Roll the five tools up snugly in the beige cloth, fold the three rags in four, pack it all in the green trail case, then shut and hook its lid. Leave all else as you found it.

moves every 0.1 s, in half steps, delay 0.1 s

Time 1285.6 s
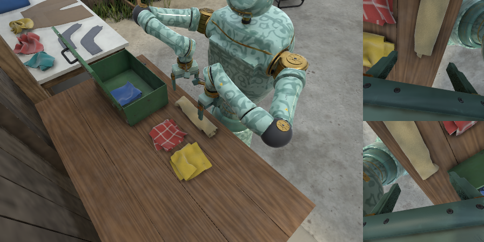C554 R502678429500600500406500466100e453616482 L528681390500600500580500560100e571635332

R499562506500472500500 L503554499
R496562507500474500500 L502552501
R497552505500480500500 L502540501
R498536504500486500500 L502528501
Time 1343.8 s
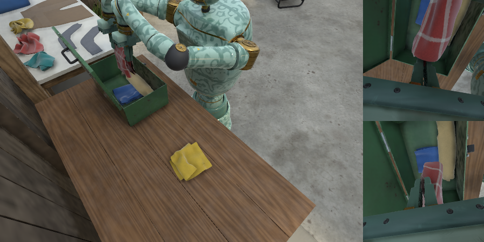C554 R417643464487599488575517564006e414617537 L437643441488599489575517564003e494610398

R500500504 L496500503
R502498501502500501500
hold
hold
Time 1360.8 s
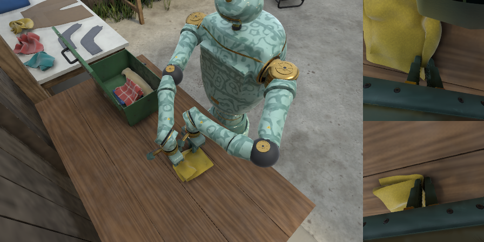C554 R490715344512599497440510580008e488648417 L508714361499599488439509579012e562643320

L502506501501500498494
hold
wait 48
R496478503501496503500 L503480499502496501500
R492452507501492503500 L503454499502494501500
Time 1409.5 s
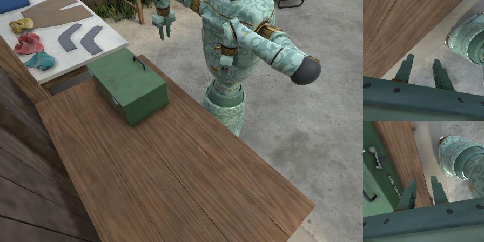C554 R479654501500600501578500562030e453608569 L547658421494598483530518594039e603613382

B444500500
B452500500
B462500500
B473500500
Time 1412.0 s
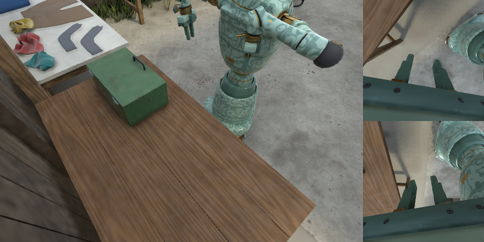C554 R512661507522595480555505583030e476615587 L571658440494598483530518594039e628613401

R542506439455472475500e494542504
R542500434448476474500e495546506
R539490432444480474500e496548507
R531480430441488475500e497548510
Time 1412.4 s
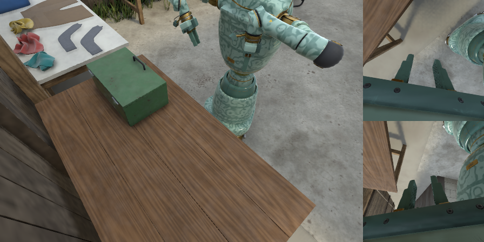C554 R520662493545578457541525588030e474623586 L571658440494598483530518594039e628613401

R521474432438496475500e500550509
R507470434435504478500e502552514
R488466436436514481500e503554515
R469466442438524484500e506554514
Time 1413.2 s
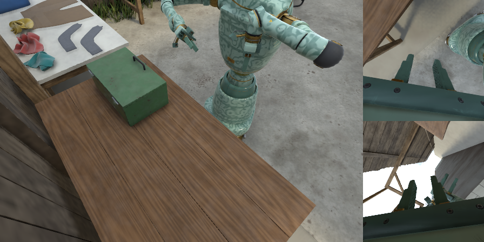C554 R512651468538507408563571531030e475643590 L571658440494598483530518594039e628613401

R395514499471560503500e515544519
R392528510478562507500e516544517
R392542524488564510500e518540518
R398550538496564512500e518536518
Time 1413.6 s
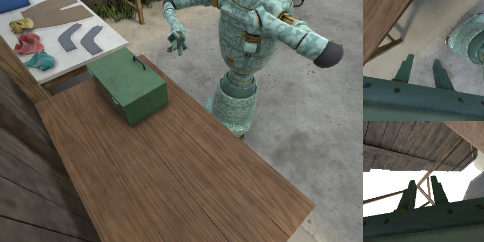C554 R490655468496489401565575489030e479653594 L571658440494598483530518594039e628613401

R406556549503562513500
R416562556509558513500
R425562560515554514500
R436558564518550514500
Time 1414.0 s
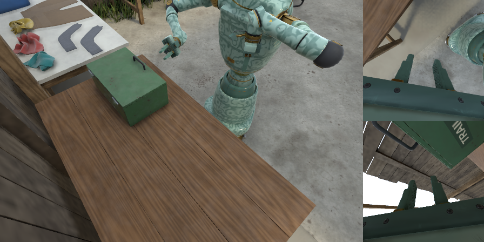C554 R470668478456490411547582467030e482659598 L571658440494598483530518594039e628613401

R448554563519546512500
R459548558520540510500
R469542552521532508500
R476534546517526506500
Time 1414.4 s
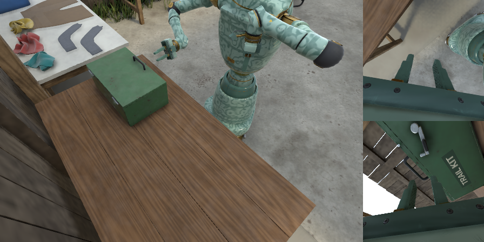C554 R460679491431496427529590467030e485664601 L571658440494598483530518594039e628613401

R483526538512520506500
R488518528511516505500
R494510517508510502500
hold
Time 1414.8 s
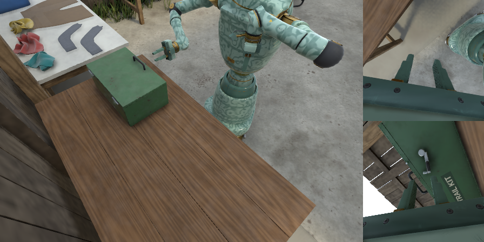C554 R456684498422500437522594473030e487666602 L571658440494598483530518594039e628613401

hold
R500500500
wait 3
R487506491498500499500
R471514478496500498500
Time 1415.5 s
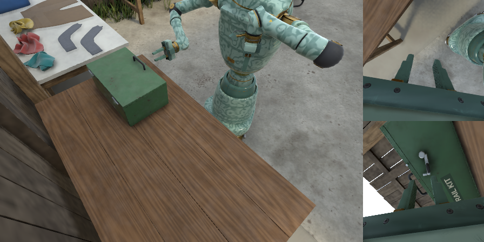C554 R456684499422500438522594473030e487666602 L571658440494598483530518594039e628613401

R460518468495500497500
R455516468495500497500
R461510471495500497500e489500470
R468502475
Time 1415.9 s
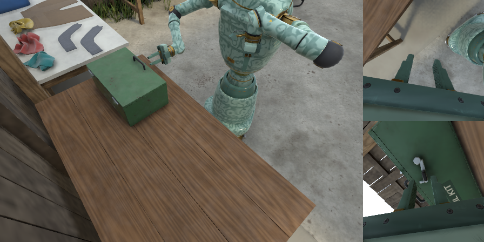C554 R448688493422500438523593470030e486668597 L571658440494598483530518594039e628613401

R471498478
R476498481
R484498487
R492500494
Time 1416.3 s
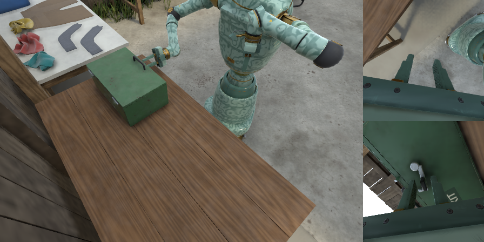C554 R442688488422499438524592469030e484668592 L571658440494598483530518594039e628613401

hold
R500498500
hold
hold
R500500500500500500497
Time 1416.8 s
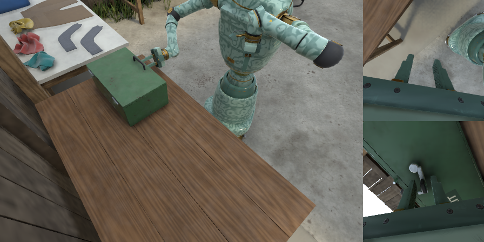C554 R440688487422499438524592469030e484668591 L571658440494598483530518594039e628613401

hold
R502498501500500500497
R502498501
R499498502500500500497
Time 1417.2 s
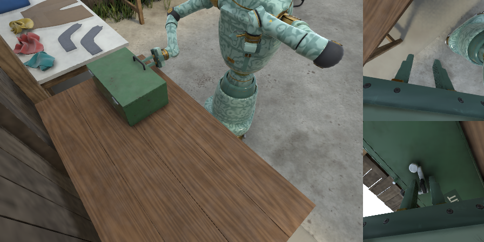C554 R441688487422499438524592469024e484668591 L571658440494598483530518594039e628613401

hold
R500500500500500500497
hold
R502498501500500500497
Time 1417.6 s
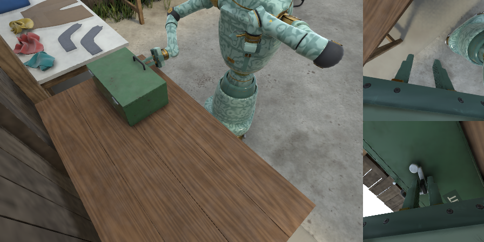C554 R440688487422500438524592469018e484668591 L571658440494598483530518594039e628613401

R502498501
R502498501500500500497
hold
R500500500500500500497
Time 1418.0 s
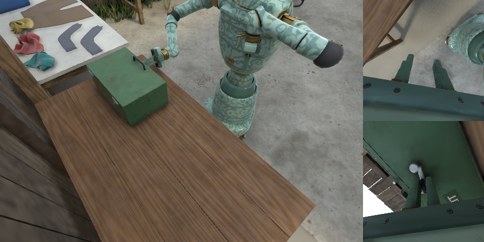C554 R440688487422500438524592469012e484668591 L571658440494598483530518594039e628613401

hold
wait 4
R500500500494500495500
R500496500486500488500
R499494502481500484500
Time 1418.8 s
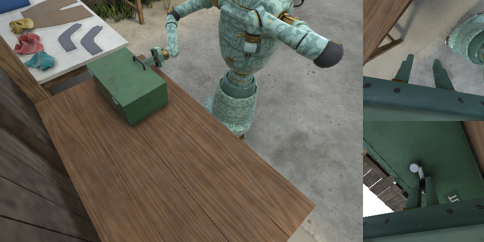C554 R440688487422499438525591468010e484668591 L571658440494598483530518594039e628613401

R499492502476500481500
R499492502474500480500
R499492502474500480500
R498492504474502480500e503502504
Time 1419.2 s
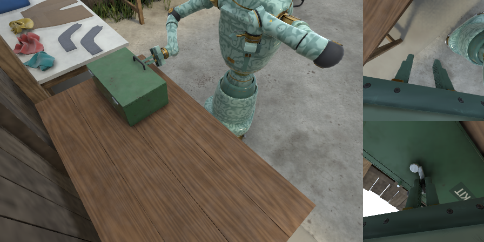C554 R440686487422500438536581454010e485669592 L572658440494598483530518594039e628613401

R498492504474502480500
R498492504476500481500
R498494504474500480500
R497494505474500480500
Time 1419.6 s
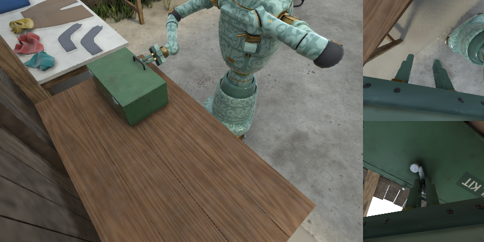C554 R440685488422500438547565441010e486670593 L571658440494598483530518594039e628613401

R497494505474500480500
R497494505474502480500
R497494505476502481500
R497496505478500482500e502502505
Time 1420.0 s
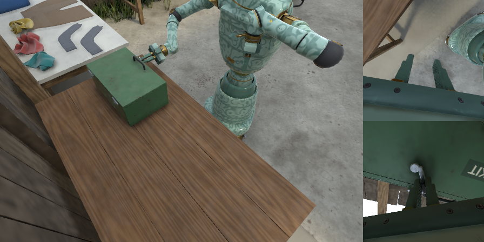C554 R439683489422500438555546430010e487672594 L571658440494598483530518594039e628613401

R497496505480500483500
R497496505482502486500
R497498505487502491500
hold
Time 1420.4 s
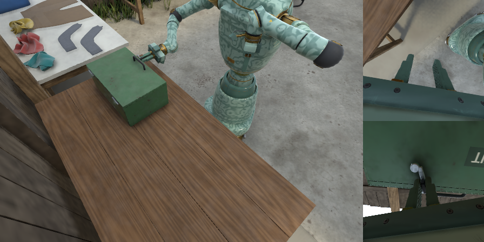C554 R438682490422500438560528425010e488672595 L571658440494598483530518594039e628613401

hold
hold
R502500501499500497500
R502500501496500496500
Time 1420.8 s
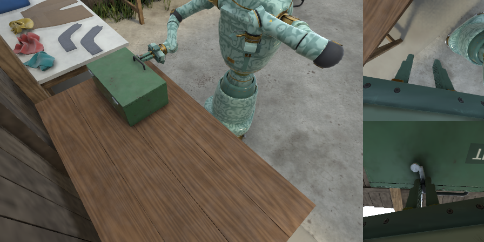C554 R438682490421500438560525424010e488672596 L571658440494598483530518594039e628613401

R501500503494502495500
R501500503492502494500
R501498503490500493500
R500498504489500490500
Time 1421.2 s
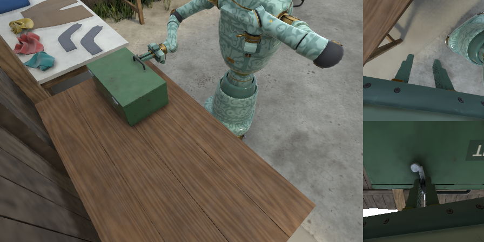C554 R438682490421500438561518423010e489673596 L571658440494598483530518594039e628613401

R500498504489500490500
R500498504488502492500
R500498504490502493500
R501500503490500493500
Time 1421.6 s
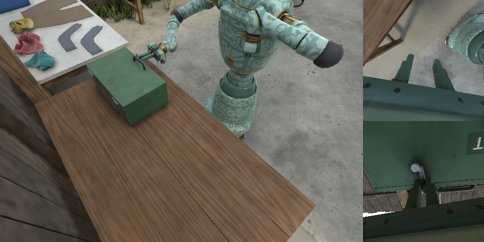C554 R437681491421500438561508421010e489674597 L571658440494598483530518594039e628613401

R501500503488500492500e501498503
R501500503489500490500
R502500501504500502500
R503500499
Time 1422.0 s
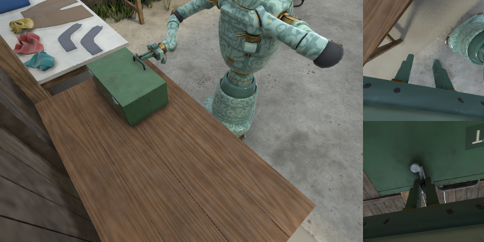C554 R437681491422500438562500422010e489673597 L571658440494598483530518594039e628613401

hold
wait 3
R500498500498500499500
R499498502495500497500
R499498502494500495500
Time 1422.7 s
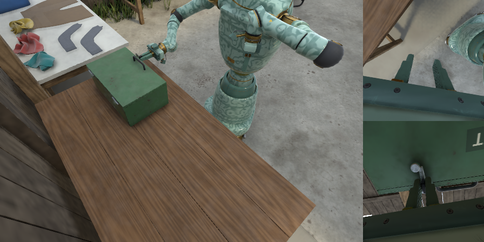C554 R437681491422500438562503422010e489673597 L571658440494598483530518594039e628613401

R499498502496502496500
R500498500496502498500
hold
hold
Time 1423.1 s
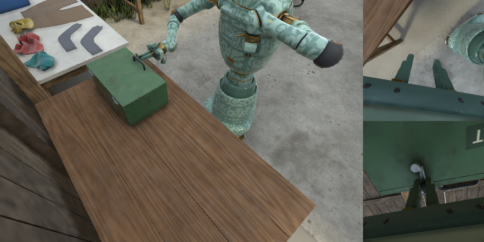C554 R437681491421500438562499421010e490674597 L571658440494598483530518594039e628613401

R502498501498500499500
R500498500497500496500
R499498502496500496500
R499498502495500497500
R499498502495500497500
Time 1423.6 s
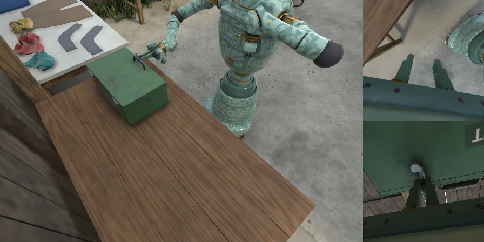C554 R437681491422500438562497422010e490674597 L571658440494598483530518594039e628613401

R499498502495502497500
R499498502496502498500
hold
hold
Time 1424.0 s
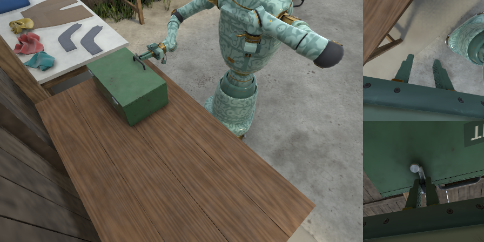C554 R437681491422500438562494422010e490674597 L571658440494598483530518594039e628613401

R499498502498502499520
hold
hold
hold
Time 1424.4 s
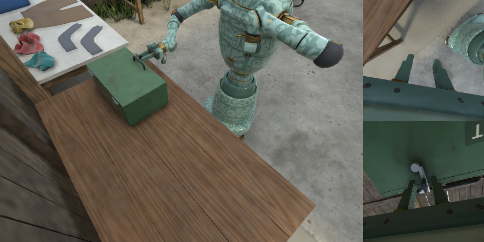C554 R436681492421500438561493421030e490674597 L571658440494598483530518594039e628613401

hold
hold
R512498508500500500520
R528498521
R546498537
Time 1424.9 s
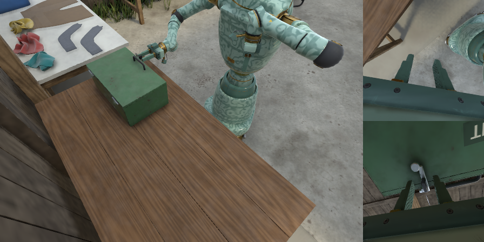C554 R438681493421500438561493421050e490674598 L571658440494598483530518594039e628613401

R562498550
R569494553
R568486552
R566478551e514472552
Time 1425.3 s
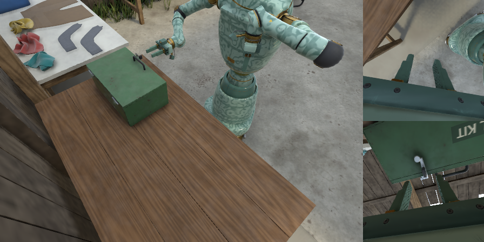C554 R451680503421500438561493421050e495673608 L571658440494598483530518594039e628613401

R566472551e510466547
R558474545
R542478532
R526484520
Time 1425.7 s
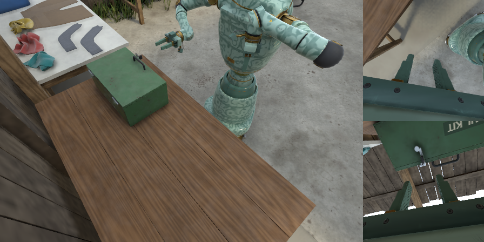C554 R464675513421500438561493421050e498667618 L571658440494598483530518594039e628613401

hold
hold
R500498500
hold
